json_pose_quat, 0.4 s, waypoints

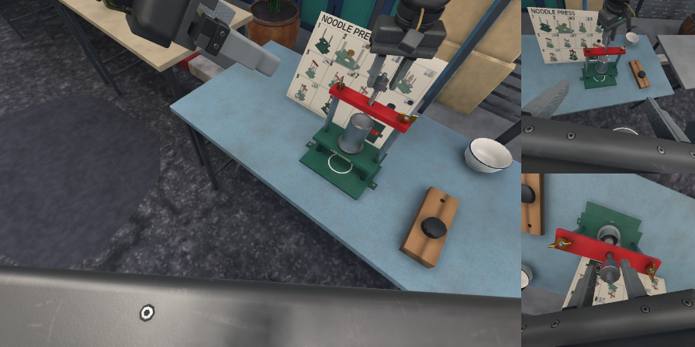R 573 -234 328, 0 -1 -100, 13 99 -1, 37. L 401 40 513, 38 -67 -64, -86 -50 1, 110. Base. Camera 117 3 670, 52 3 -85, 6 -100 0
{"right": {"position": [0.573, -0.234, 0.328], "rotation": [0.002, 0.065, 0.998, -0.003], "gripper": 0.037}, "left": {"position": [0.401, 0.040, 0.513], "rotation": [0.216, 0.787, -0.450, 0.363], "gripper": 0.110}, "base": [0.000, 0.000, 0.000]}

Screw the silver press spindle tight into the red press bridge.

{"right": {"position": [0.573, -0.234, 0.329], "rotation": [0.000, -0.254, 0.967, -0.002]}, "left": {"position": [0.402, 0.041, 0.512]}}
